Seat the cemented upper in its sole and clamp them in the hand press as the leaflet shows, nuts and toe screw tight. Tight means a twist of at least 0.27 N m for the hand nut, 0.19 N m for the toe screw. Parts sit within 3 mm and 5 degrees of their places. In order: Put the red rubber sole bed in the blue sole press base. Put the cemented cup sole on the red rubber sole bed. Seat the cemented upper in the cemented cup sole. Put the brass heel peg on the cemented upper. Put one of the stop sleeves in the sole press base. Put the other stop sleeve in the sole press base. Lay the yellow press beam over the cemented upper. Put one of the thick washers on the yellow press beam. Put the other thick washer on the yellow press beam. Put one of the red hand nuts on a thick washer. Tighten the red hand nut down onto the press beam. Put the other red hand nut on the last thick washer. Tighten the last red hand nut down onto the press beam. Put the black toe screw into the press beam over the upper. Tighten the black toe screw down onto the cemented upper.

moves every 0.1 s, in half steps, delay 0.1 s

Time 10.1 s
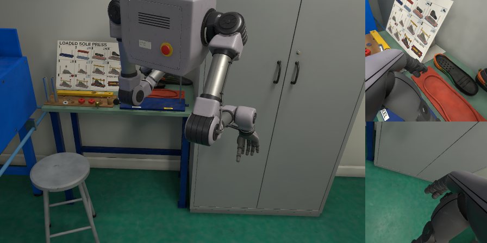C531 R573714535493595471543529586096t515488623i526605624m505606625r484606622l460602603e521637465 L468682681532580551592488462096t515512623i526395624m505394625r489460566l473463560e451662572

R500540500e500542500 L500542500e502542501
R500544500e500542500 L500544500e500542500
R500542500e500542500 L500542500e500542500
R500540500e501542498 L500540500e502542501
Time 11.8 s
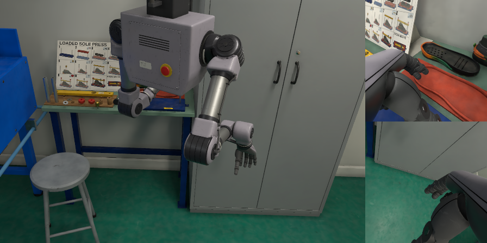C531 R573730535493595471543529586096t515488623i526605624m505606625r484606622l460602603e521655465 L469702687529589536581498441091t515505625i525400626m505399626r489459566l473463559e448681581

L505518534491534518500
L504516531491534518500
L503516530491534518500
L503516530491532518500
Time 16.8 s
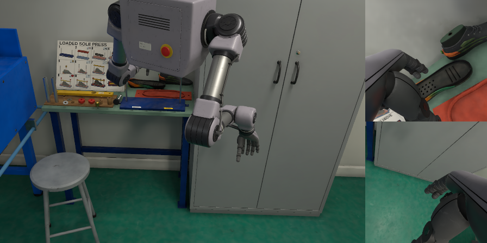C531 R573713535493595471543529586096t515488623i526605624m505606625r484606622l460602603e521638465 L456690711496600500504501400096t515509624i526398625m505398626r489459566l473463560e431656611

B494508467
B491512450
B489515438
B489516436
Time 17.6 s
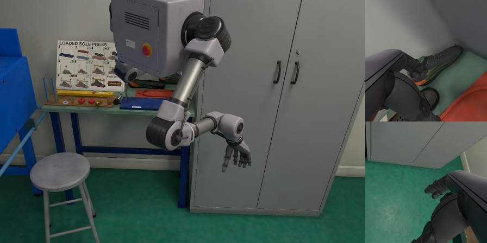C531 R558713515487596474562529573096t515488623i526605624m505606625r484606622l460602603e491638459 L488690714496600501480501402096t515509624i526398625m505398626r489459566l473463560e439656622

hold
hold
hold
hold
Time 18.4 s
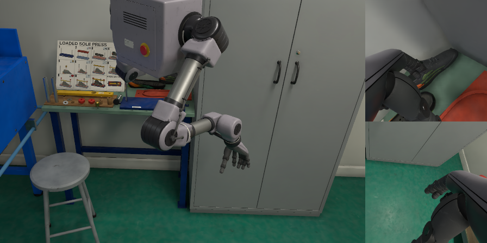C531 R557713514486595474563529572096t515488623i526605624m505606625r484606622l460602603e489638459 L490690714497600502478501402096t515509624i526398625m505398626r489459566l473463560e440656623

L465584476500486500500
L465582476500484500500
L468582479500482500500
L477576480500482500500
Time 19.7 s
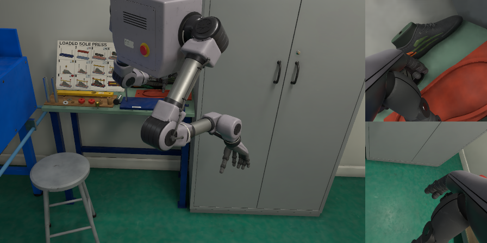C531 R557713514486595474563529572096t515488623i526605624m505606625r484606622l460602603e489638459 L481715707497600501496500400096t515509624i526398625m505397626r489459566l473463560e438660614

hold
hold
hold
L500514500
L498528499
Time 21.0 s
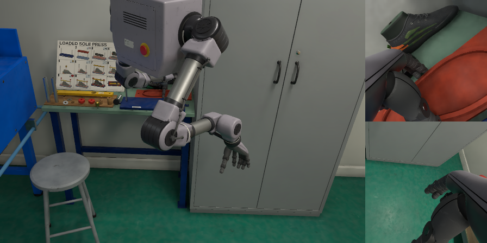C531 R557713514486595474563529572096t515488623i526605624m505606625r484606622l460602603e489638459 L481724707497600500496500400096t515509624i526398625m505397626r489459566l473463560e441660614

Lt500495500i500504500m500505500
Lt500491500i499508500m500508500
Lt500489501i500503501m500510500
Lt500489502i500506502m500504500r500500499l500500499
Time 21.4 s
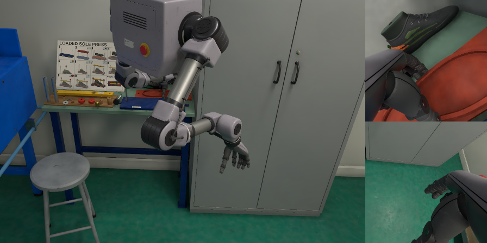C531 R557713514486595474563529572096t515488623i526605624m505606625r484606622l460602603e489638459 L481724707496600500496500400088t515505625i525401625m505402625r489459566l473463560e441660614

Lt501473503i499514503m500511500r500500497l500500497
Lt502460500i498522502m500518499
Lt502460500r500500497
Lt503460498i499521501m500519498r500500497l500500498
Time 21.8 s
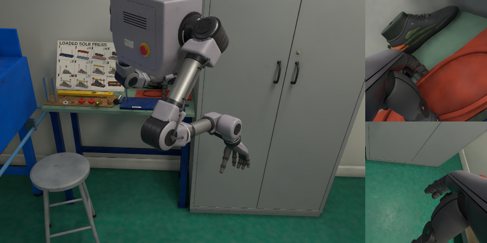C531 R557713514486595474563529572096t515488623i526605624m505606625r484606622l460602603e489638459 L481724707497600500496500400081t514500626i525403626m505405626r489459563l473463557e441660614

L500500500t503461497i499521500l500500498
Li499520500r500500497l500500498
Lm500517498l500500498
L500498500r500499497l500499498
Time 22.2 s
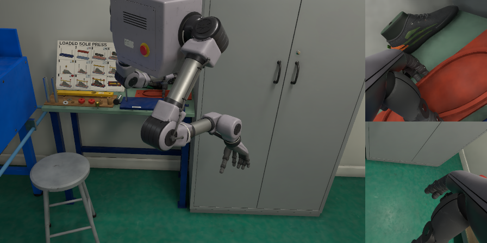C531 R557713514486595474563529572096t515488623i526605624m505606625r484606622l460602603e489638459 L481724707497600500496500400076t514498626i525406626m505408626r489459560l473463555e441660614

L498492499t503462495i499520500m500518498r500499497l500499498
L500484500
L499478502503500500500
L500476503i499520500r500499499l500499499
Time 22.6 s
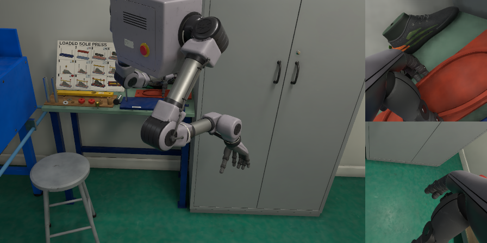C531 R557713513486595474563529572096t515488623i526605624m505606625r484606622l460602603e489638459 L481722707497600500496500400074t514497626i525407626m505408626r488458557l473462553e440660613

L500482500
L502490501
hold
Li499520500l500499499
hold
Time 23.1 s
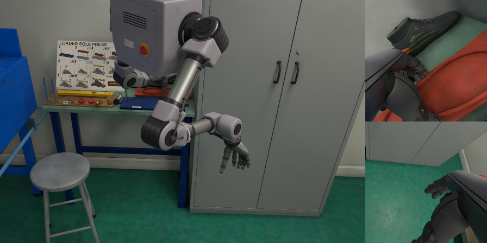C531 R557713513486595474563529572096t515488623i526605624m505606625r484606622l460602603e489638459 L481720707497600501496501400073t514496626i525407626m505409626r488457556l472461552e439660613

hold
L480462510500498500500
L460426520
L454400525503496500500
L464398518
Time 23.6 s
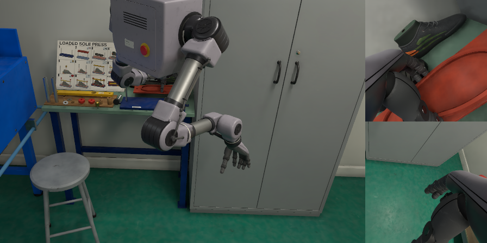C531 R557712513486595474563529572096t515488623i526605624m505606625r484606622l460602603e489638459 L477713709497600501497501400073t514496626i525407626m505409626r488457556l472460551e434659615

L478394506
L483392500
L489394492
L496394482499502502500
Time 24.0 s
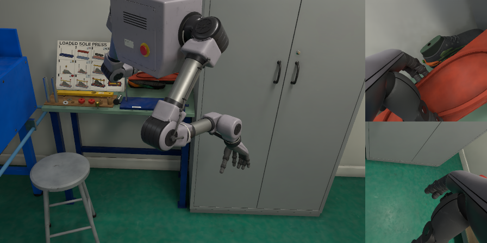C531 R557713513486595474563529572096t515488623i526605624m505606625r484606622l460602603e489638459 L471692711497600502499502400073t514496626i525407626m505409626r488457556l472460551e422654620

L501396468
L503402457500502503500
L502418441
L501436426499502502500t504464496i499519500m499517498
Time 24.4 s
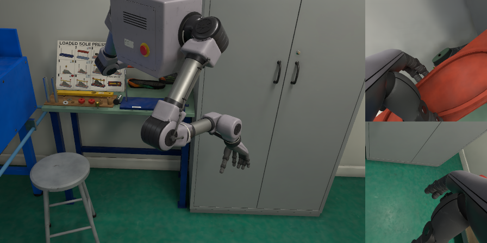C531 R557713514486595474563529572096t515488623i526605624m505606625r484606622l460602603e489638459 L471672705496600503498503400073t514496626i525407626m505409626r488457556l472460551e415649625

L496468412
L491494406497502500500
L487516418496500499500
L487522438496500499500
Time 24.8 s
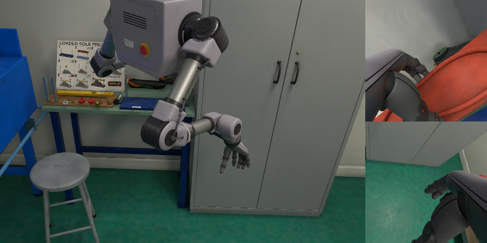C531 R557713514486595474563529572096t515488623i526605624m505606625r484606622l460602603e489638459 L470664688496600503497503400073t515496626i525407626m505409626r488457556l472460551e410650618

L488522456
L493518467496500502500
L496510482
L499500494
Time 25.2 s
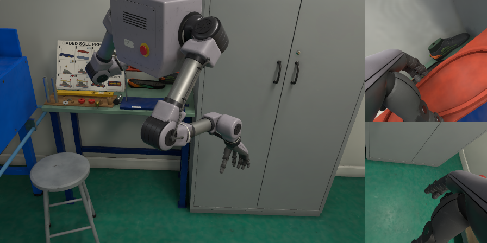C531 R557713513486595474563529572096t515488623i526605624m505606625r484606622l460602603e489638459 L468669677496600501497501400073t515496626i525407626m505409626r488457556l472460551e408653607

hold
hold
L500500500
L499502502497502500500
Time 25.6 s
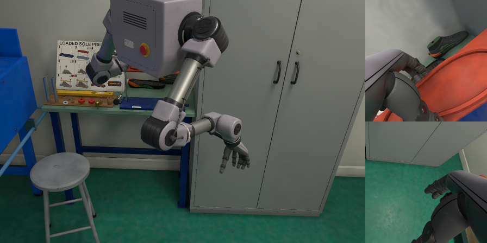C531 R557713513486595474563529572096t515488623i526605624m505606625r484606622l460602603e489638459 L468669677495600500497500400073t515496626i525407626m505409626r488457556l472460551e409653607

L498504503
L498502503
L500504500
L500504500
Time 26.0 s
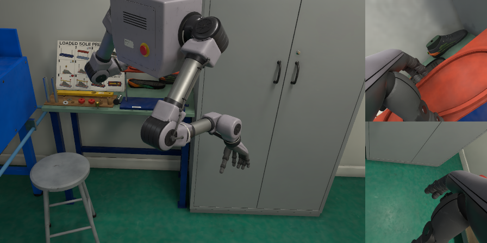C531 R557713514486595474563529572096t515488623i526605624m505606625r484606622l460602603e489638459 L467670677495600499496499400073t515496626i525407626m505409626r488457556l472460551e407652608

L500506500
L500506503
L502504501
hold
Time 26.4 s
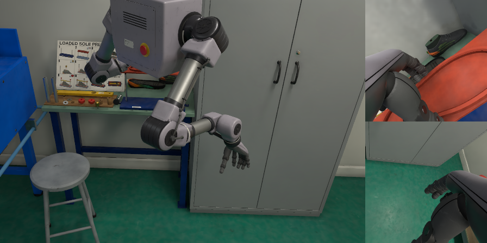C531 R557713513486595474563529572096t515488623i526605624m505606625r484606622l460602603e489638459 L467672677495600499496499400073t515496626i525407626m505409626r488457556l472460551e407652606

hold
L499536502
L500574500i500519500m499516498
L500596500i500518500m499515498
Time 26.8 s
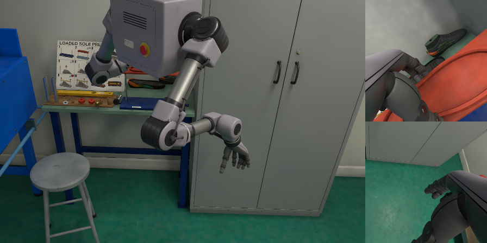C531 R557713514486595474563529572096t515488623i526605624m505606625r484606622l460602603e489638459 L468674677495600499496499400073t515497626i525408626m505410626r488457556l472460551e408653605

L500596500500500500500i500519500m499516498
L500596500i500519500m499516498
L500596500i500520500m499517498
L501594498i500520500m499517498
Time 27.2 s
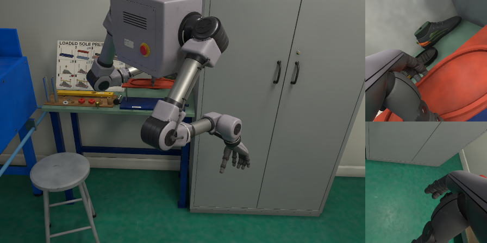C531 R557713513486595474563529572096t515488623i526605624m505606625r484606622l460602603e488638459 L467695677495600498496498400075t515498626i525406626m505408626r488457556l472460551e412657595

L500592500t502463496i500520500m499517498
L500582500i500520500m499517498
L500566500i500520500m499518498
L500546500i500521501m499518499
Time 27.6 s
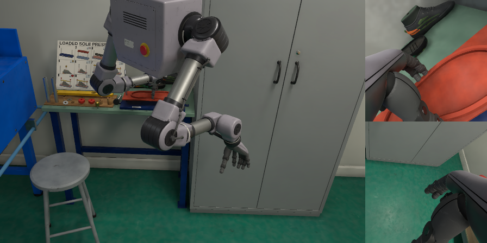C531 R557713513486595474563529572096t515488623i526605624m505606625r484606622l460602603e488638459 L468713677495600498496498400077t515499625i525405626m505407626r488457556l472460551e417659590

L501528498i500521501m499518499
L501512498i500521501m499518499
Li500522500m499519498
Li500521500m499519498
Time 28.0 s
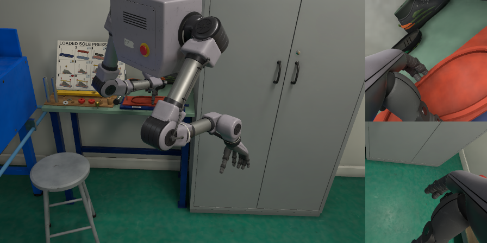C531 R557713514486595474563529572096t515488623i526605624m505606625r484606622l460602603e488638459 L468720677495600499496499400080t515500625i525404626m505406626r488457556l472460551e420660588

Li500521501m499519499
L498504499t502469499i500516501m499514499
Lt501489501i500506501m500505500
L500502497t500499500i500501500m500500501
L501502498t500499500i500500501
Lt500499500i500501500m500501500
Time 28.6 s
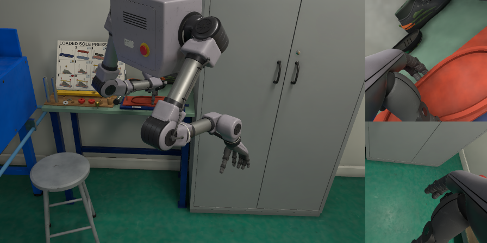C531 R557713514486595474563529572096t515488623i526605624m505606625r484606622l460602603e489638459 L468721677495600499496499400085t515503625i525402625m505404625r488457556l472460551e420660588

Lt500499501i500501501m500501500
Lt500501501i500499500m500498500
Lt500503500i500497500m500494500r500501503l500501502
Lt500504499i500497500m500493500r500502506l500501504
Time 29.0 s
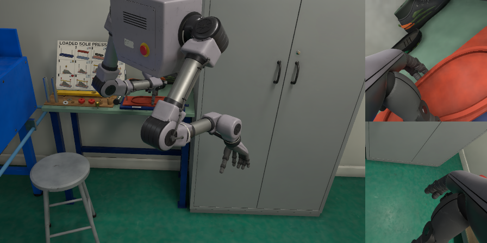C531 R557713514486595474563529572096t515488623i526605624m505606625r484606622l460602603e489638459 L468721677495600499496499400090t514506625i525400625m505402626r488457556l472460551e420660588

Li500497500r500503507l500501504
Lt501501500i500499500m500499500r500501506l500501505
Li500501500r500500504l500501504
Ll500501504
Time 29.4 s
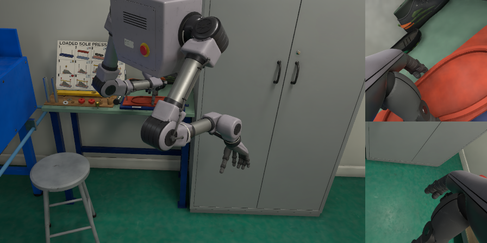C531 R557713514486595474563529572096t515488623i526605624m505606625r484606622l460602603e489638459 L468721677495600499496498400096t515509624i526397625m505397626r489460564l473462556e420660589

Lr500500502
hold
L500494500
L500470500
L498446506t500498500i500503500
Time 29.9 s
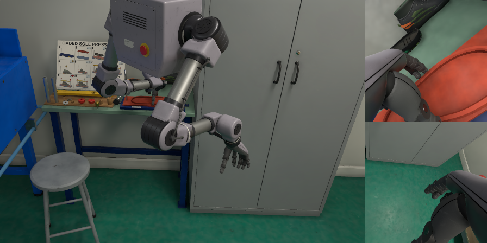C531 R557713513486595474563529572096t515488623i526605624m505606625r484606622l460602603e489638459 L468720677495600499496498400096t515509624i526398625m505397626r489460566l473462559e420660589

L489446534502498504500t500495500i499506500m500504499
L479462567504496508500m500504500
L479478592504496511500t500497500m500505500
L478488602504498511500t500497500i500502500m500502500
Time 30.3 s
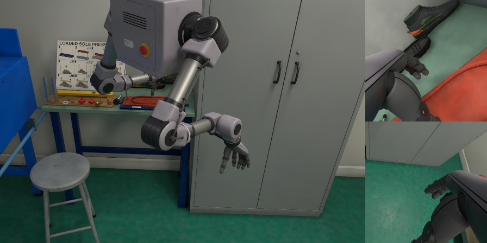C531 R557713513486595474563529572096t515488623i526605624m505606625r484606622l460602603e489638459 L466711683493600500497500400087t515504624i525404625m505400625r489460566l473462559e416658595

L480494606506500509500t500499500i500499500m500503500
L480496603506502509500i500499500
L480498603506502509500i500499500m500501500
L477498603506500509500
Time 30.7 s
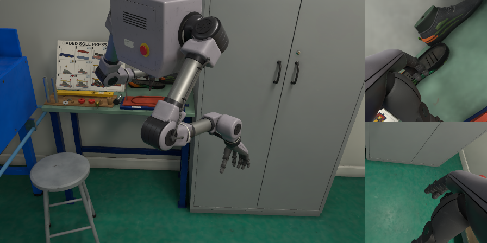C531 R557713514486595474563529572096t515488623i526605624m505606625r484606622l460602603e489638459 L461709704486599503497502400084t516502624i525404625m505403625r489460566l473462559e419656612

L473502605503500510500
L470506603500500510500
L464518598497498510500
L463526585494496511500
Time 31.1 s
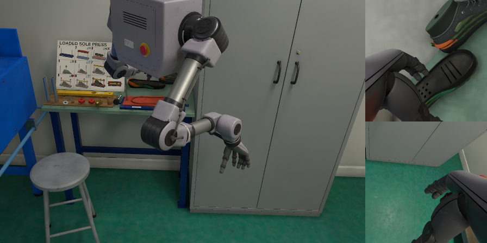C531 R557713513486595474563529572096t515488623i526605624m505606625r484606622l460602603e489638459 L455710726479598503497503400084t516502624i525403625m505404625r489460566l473462559e428652627

L475522554
L492508521499498504500
hold
hold
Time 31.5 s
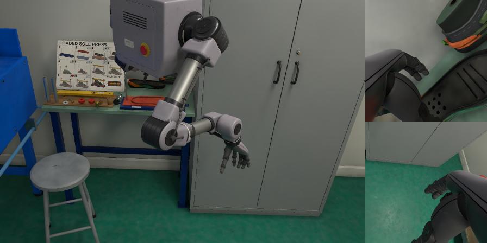C531 R557713514486596474563529572096t515488623i526605624m505606625r484606622l460602603e489638459 L450713738474597500499500400084t516502624i525403625m505404625r489460566l473462559e437648637

hold
hold
L498516499
L498532499
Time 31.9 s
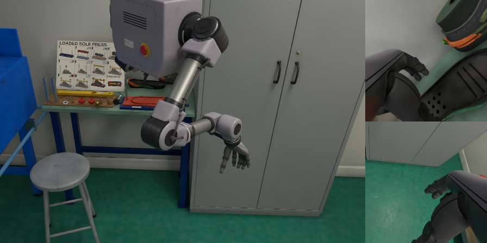C531 R557713514486595474563529572096t515488623i526605624m505606625r484606622l460602603e489638459 L450713737474597500499500400084t516502624i525403625m505404625r489460566l473462559e437648637

L497536500
L497532500
L496524502
L497522498
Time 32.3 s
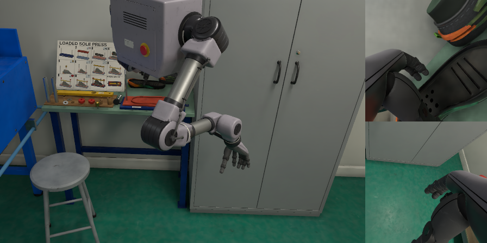C531 R557713514486595474563529572096t515488623i526605624m505606625r484606622l460602603e489638459 L449720737474597500499500400084t516502624i525403625m505404625r489460566l473462559e441648638

L498512499
L500506500
hold
Lt499498500i500502500m500502500
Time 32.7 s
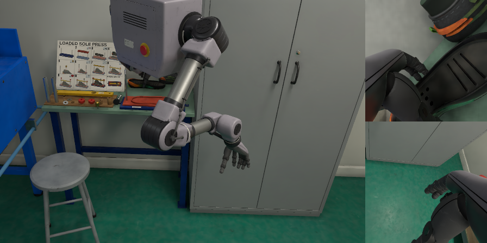C531 R557713513486595474563529572096t515488623i526605624m505606625r484606622l460602603e489638459 L449723737474597500499500400084t516502624i525403625m505404625r489460566l473462559e443647639

Lt499495500i499505500m500505500
Lt500495500i499505500
Lt500495500i499505500m500505500
Lt500495500i499505500m500505500
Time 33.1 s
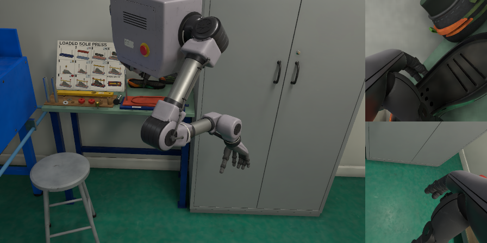C531 R557713513486595474563529572096t515488623i526605624m505606625r484606622l460602603e489638459 L449723737474597500499500400078t515499624i525407625m505407625r489460566l473462559e443647639

Lt500495500i499505500m500505500
Lt500495500i499505500m500505500
Lt500496500i500501500m500505500
Lt500501500m500501500
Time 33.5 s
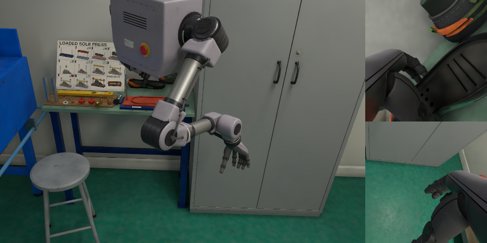C531 R557713514486595474563529572096t515488623i526605624m505606625r484606622l460602603e489638459 L449723737474597500499500400065t515493624i524412625m505414625r489460566l473462559e443647639

Lt500495500i500503500m500502500r500500499
Lt501489500i500506500m500504499r500500497l500500498
Lt501484499i499508500m500507499
Lr500500497l500500497
Lt501485499i499509500m500508499r500500497
L500498500l500500498
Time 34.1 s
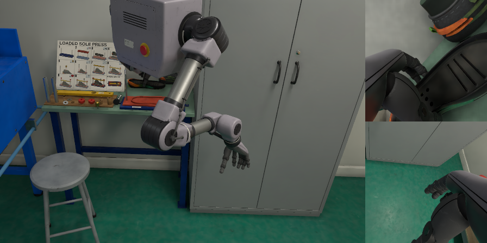C531 R557713513486595474563529572096t515488623i526605624m505606625r484606622l460602603e489638459 L449723737474597500499500400062t515491624i524414625m505415625r489460563l473462557e443647639

Lr500500497l500500498
L500496500r500500497l500500498
L499486502
L499476502r500499497l500499498
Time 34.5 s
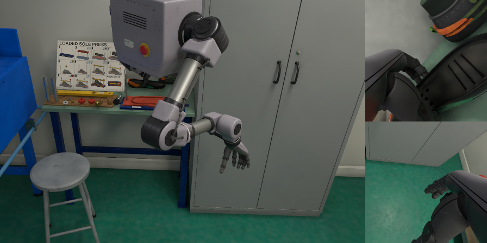C531 R557713513486595474563529572096t515488623i526605624m505606625r484606622l460602603e489638459 L449722737474597500499500400058t515489624i524416625m505416625r489460560l473462555e442647638

L499470502t500485499i499509500m500508499l500499498
L500472500
L500482500m500508499r500499499l500499498
L502492501
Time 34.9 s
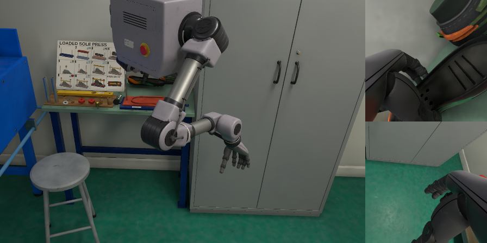C531 R557713513486595474563529572096t515488623i526605624m505606625r484606622l460602603e489638459 L449717737474597500499500400056t515488624i524417626m505418625r488459557l473461552e439648637

hold
hold
L519500462501500498500
L538498423504498498500
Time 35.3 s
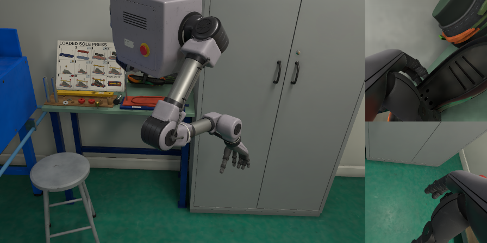C531 R557713513486595474563529572096t515488623i526605624m505606625r484606622l460602603e489638459 L449716737474597500499500400054t514487625i524418626m505419625r488458556l472460551e438648637

L546490399
L545476401503498500500
L538466406503500500500
L534468403501500498500
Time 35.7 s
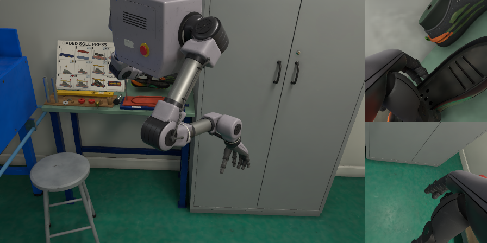C531 R557713513486595474563529572096t515488623i526605624m505606625r484606622l460602603e489638459 L457714720475597503500503400053t514487625i524419626m505419625r488458556l472460551e431655623

L526474396
L520480394500500497500
L514492392t502485498i500509499m500508499r500499500l500499500
L510506394497500498500
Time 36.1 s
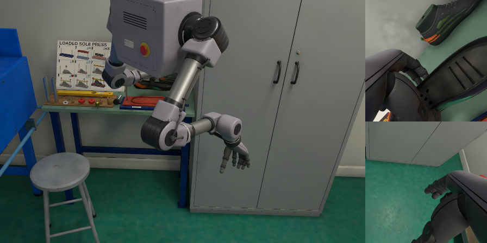C531 R557713514486595474563529572096t515488623i526605624m505606625r484606622l460602603e489638459 L463708700476597504500504400052t514486625i524419626m505419625r488458556l472460551e426659607

L505518411
L503522430496500499500
L501520453496500499500
L501516466496500499500
